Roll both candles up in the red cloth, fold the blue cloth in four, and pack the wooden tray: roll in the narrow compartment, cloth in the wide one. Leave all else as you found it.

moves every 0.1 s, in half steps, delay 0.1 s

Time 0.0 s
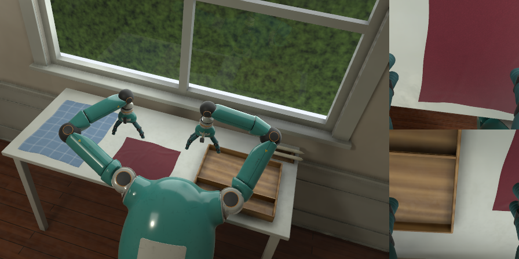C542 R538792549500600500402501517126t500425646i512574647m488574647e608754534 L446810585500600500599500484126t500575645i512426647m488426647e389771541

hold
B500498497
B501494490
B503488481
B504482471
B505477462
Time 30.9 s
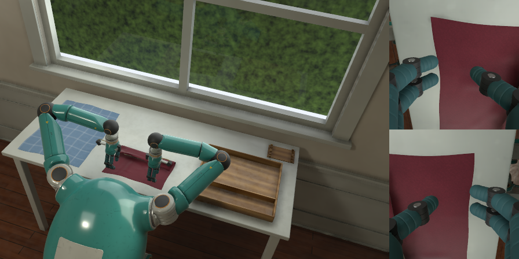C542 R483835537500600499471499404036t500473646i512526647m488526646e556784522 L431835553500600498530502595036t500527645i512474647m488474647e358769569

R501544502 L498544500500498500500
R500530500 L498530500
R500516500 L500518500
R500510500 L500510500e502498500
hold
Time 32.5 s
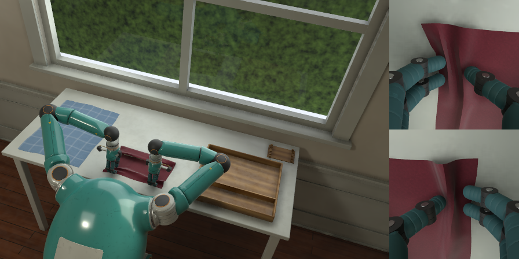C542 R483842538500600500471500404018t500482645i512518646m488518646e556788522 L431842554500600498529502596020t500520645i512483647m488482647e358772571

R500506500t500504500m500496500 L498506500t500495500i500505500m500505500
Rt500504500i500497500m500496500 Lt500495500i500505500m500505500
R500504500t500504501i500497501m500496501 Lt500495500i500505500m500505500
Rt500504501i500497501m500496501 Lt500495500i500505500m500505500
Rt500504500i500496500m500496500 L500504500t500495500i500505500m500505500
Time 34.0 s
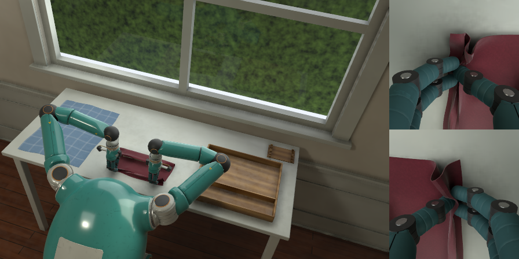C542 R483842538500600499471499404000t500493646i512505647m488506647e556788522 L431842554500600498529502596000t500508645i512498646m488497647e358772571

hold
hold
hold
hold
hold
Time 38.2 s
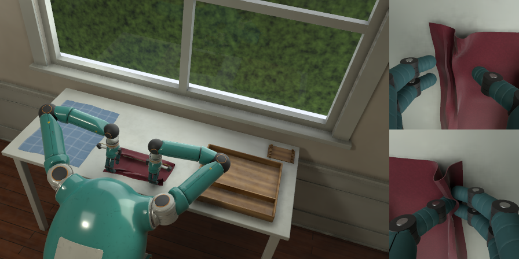C542 R483842538500600499471499404000t500493646i512505647m488505647e556788522 L431838554500600498529502596041t500529645i512472647m488472647e358770570

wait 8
L502502500
L504504499
L507508497
L509512498
L509514498
L509514498
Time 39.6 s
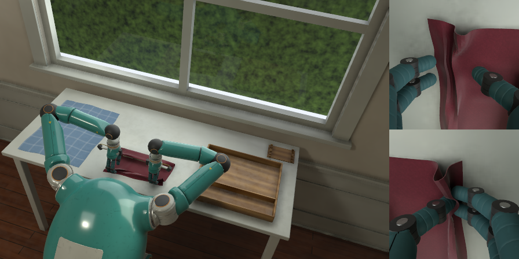C542 R483842538500600499471499404000t500493646i512505647m488505647e556788522 L432840553500600498529502596041t500529645i512472647m488472647e360771571

L507510497
L507506497
hold
L500502500
hold
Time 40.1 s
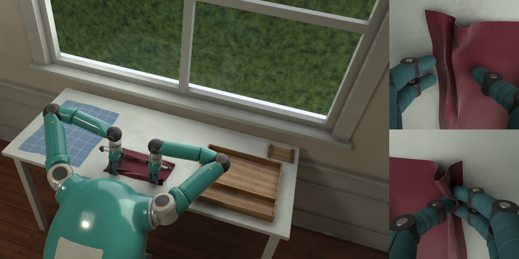C542 R483842538500600499471499404000t500493646i512505647m488505647e556788522 L434842553499600498529502596041t500529645i512472647m488472647e362772572

hold
hold
L500502500
L500504500
L500506500
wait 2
Lt500496500i500505500m500505500
hold
Li500505500m500505500
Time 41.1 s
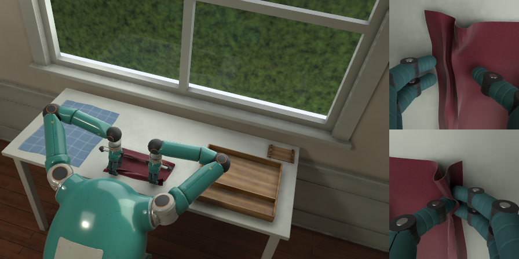C542 R483842538500600499471499404000t500493646i512505647m488505647e556788522 L434842553500600498529502596037t500528645i512474647m488474647e362772572

Lt500496500i500505500m500505500
L500506500t500496500i500505500m500505500
Li500505500m500505500
Lt500496500i500505500m500505500
Li500505500m500505500
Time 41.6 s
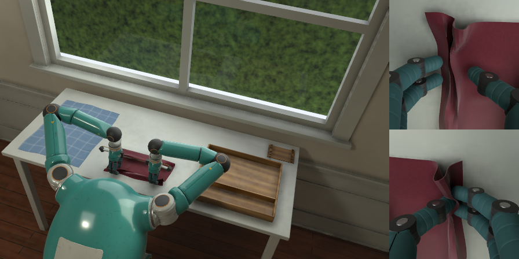C542 R483842538500600499471499404000t500493646i512505647m488505647e556788522 L434842553500600498529502596027t500524645i512480647m488480646e362772572

Lt500496500i500505500m500505500
Lt500496500i500505500m500505500
Li500505500m500505500
Lt500496500i500505500m500505500
Li500505500m500505500
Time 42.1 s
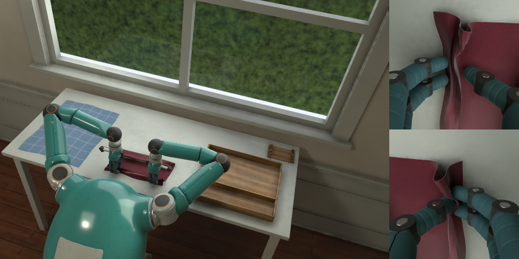C542 R483842538500600499471499404000t500493646i512505647m488505647e556788522 L434842553500600498529502596016t500520645i512486647m488487647e362772572

Lt500496501i500505500m500505500
Lt500496501i500505500m500505500
Lt500496500i500505500m500505500
L499506498t500495500i500505500m500505500
Lt500495500i500505500m500505500
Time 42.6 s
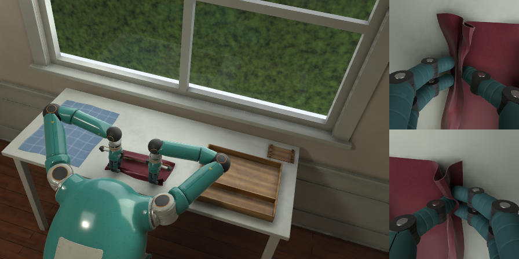C542 R483842538500600499471499404000t500493646i512505647m488505647e556788522 L434842553500600499529501596004t500515646i512494647m488494647e362772572

Lt500495500i500505500m500505500
Lt500495500i500504500
Lt500498499i500502499m500502499
L498506500t500493497i500506497m500506497
Lt500489495i500509496m500509496
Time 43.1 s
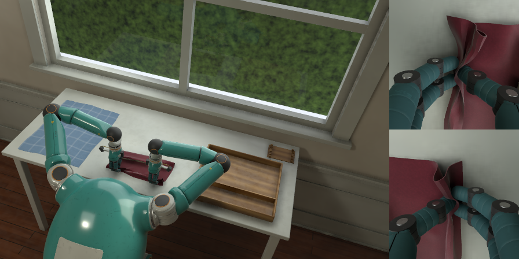C542 R483842538500600499471499404000t500493646i512505647m488505647e556788522 L434842553500600499529501596000t500512646i512497647m488498647e362772572

Lt500486494i500511495m500511495
Lm500510495
hold
hold
hold
hold
